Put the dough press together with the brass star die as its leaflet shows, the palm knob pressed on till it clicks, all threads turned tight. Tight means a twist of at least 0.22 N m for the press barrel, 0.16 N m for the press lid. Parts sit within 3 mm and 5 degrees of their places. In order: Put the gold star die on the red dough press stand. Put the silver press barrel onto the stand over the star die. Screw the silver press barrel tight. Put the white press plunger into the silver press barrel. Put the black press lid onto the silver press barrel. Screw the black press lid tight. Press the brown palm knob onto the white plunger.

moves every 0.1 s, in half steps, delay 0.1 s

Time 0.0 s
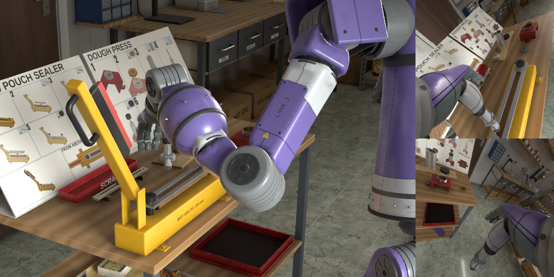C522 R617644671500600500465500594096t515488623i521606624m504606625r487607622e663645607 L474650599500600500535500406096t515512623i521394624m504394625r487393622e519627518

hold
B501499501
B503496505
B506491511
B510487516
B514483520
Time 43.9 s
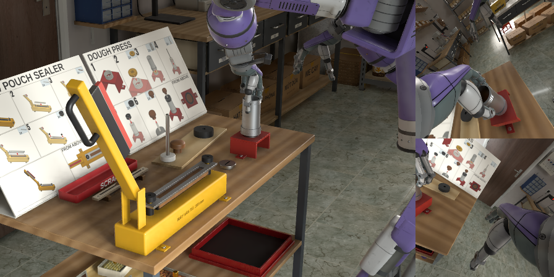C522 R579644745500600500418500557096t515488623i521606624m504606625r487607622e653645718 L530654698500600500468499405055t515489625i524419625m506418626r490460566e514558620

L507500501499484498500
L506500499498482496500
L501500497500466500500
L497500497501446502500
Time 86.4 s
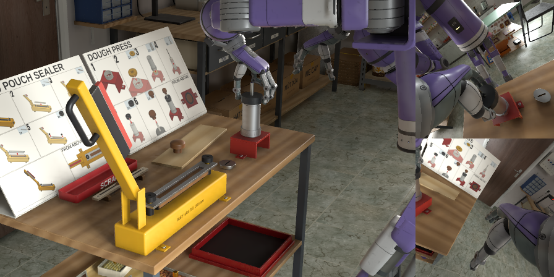C522 R579644745500600500418500557096t515488623i521606624m504606625r487607622e652645718 L530648698500600499404500529063t515492625i524414625m506414625r490458560e517579641

L501500497502390499500r500501504
L500498500503392501500e490482401
L502500499502390499500r500501501
L502498499502404499500e499458435
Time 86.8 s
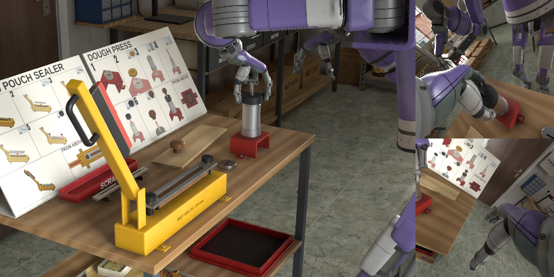C522 R579644745500600500418500557096t515488623i521606624m504606625r487607622e653645718 L530648698499600499413499450063t515492625i524414625m506414625r490459565e513577620

L502500499502428499500
L500500500503444501500
L502500499501448502500
L504498498500448500500e502470495
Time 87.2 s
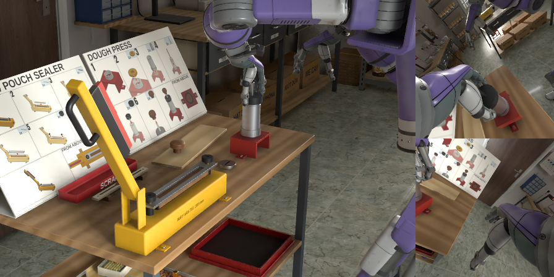C522 R579644745500600500418500557096t515488623i521606624m504606625r487607622e653645718 L530648698500600499457499410063t515492625i524414625m506414625r490460566e513569611

L504500498499446498500e501506484
L502502499499446498500e502546471
L500500500501448502500e505562472
L498500501501436502500e506576480
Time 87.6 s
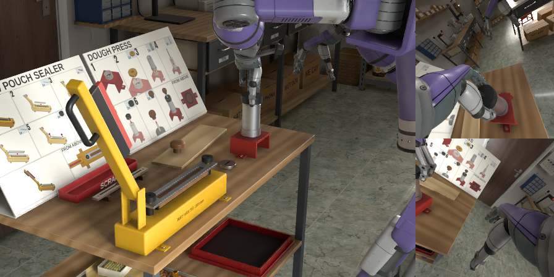C522 R579644745500600500418500557096t515488623i521606624m504606625r487607622e653645718 L531648698501600498495498400063t515492625i524414625m506414625r490460566e514570608

L498500501501412502500
L498500501501396502500
L500496504501390502500
L501500502501398502500t500495500i499505500m500505500
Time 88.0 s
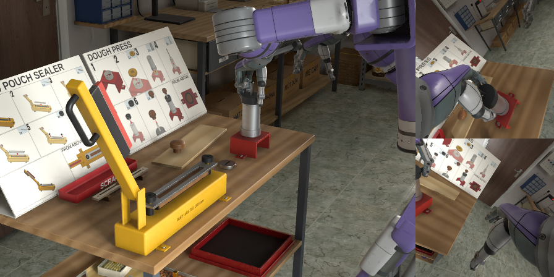C522 R579644745500600500418500557096t515488623i521606624m504606625r487607622e652646718 L530648698501600499554499416063t515492625i524414625m506414625r490460566e515584608

L501502502499412503500
L500502500498452501500i500505500m500505500
L502502499498512501500t500496500i500505500m500505500e497490495
L502502499498562501500t499500500i500501500m500501500
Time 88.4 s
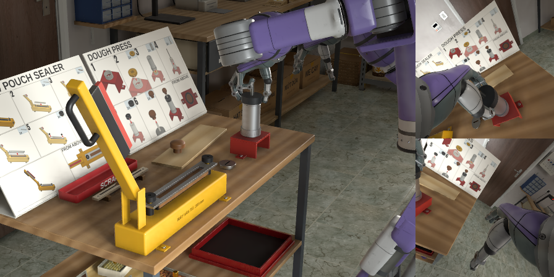C522 R579644745500600500418500557096t515488623i521606624m504606625r487607622e652646718 L530648698500600500592500460055t515489625i524419625m506418626r490460566e516592622

L502502499498592501500t500485498i499507499m500507498r500500499
L501502497499604498500t502468493i499514498m500514496r500500497e497456422
L501502497499608498500t503456487i498522496m499521494
L501500497499600498500t503459487i498521496r500500497e498442466
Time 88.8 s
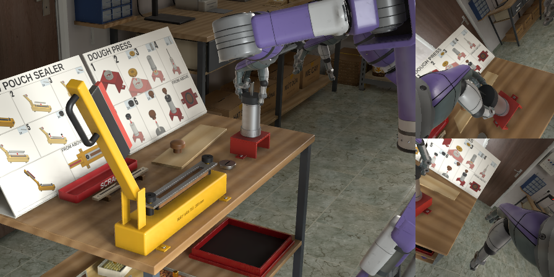C522 R579644745500600500418500557096t515488623i521606624m504606625r487607622e652645718 L530648698500600499553499416051t516486624i524420625m506420625r490460565e515585609

L499500498501582497500t502460488i498522496m500522494r500500497
L500500500501570497500t502465490i499520496m501520495r500500497
L500500500501564497500t501471493i499516497m500516496r500500497
L498500501500564500500t500479496i499512499m500513498r500499497
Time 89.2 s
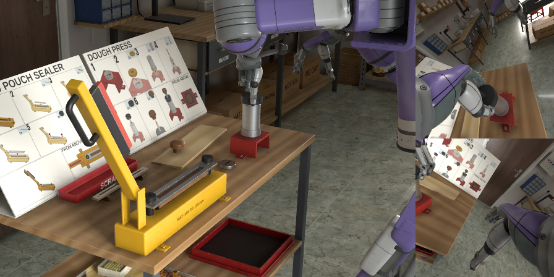C522 R579644745500600500418500557096t515488623i521606624m504606625r487607622e653645718 L531648698500600499493499400050t516485624i524420625m506420625r490460561e514575605

L498500501500562500500t500485498i499509500m500510499e496496524
L498500501500564500500t500490499i499507500m500507499r500499498
L498500501500574500500t499492499i499505499m500506499r500499498
L497500499500592500500t499490499i500506499m500507499e500530557
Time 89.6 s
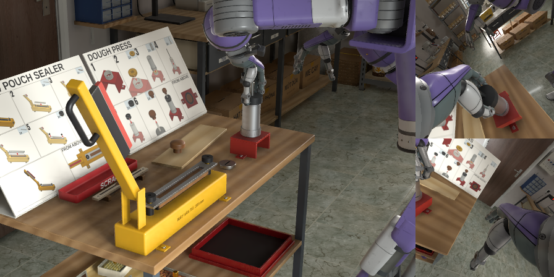C522 R579644745500600500418500557096t515488623i521606624m504606625r487607622e653645718 L530648698500600499447499415052t516487625i524420626m506420626r490459557e513574610

L498500501499604498500t499483498i499509499m500509498r500499500
L498500501499610498500t501474495i499514498m500514496e507516596
L500500500500612500500t501467492i498518497m500518495
L501500502499610503500i499517497
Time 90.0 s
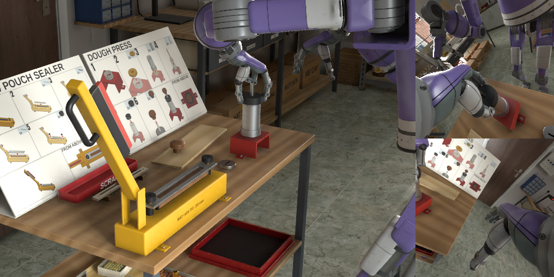C522 R579644745500600500418500557096t515488623i521606624m504606625r487607622e653645718 L530648698501600500404501473051t516486624i524421625m506420625r490458557e514580626

L501500502499612503500t501469493m500517496r499499499e526496600
L501500502498612501500t501471494i499515498m500515497
L501500502498610501500t500475495i498512498m499513497e530488579
L501500502499612503500t500479496i498510498m499511497
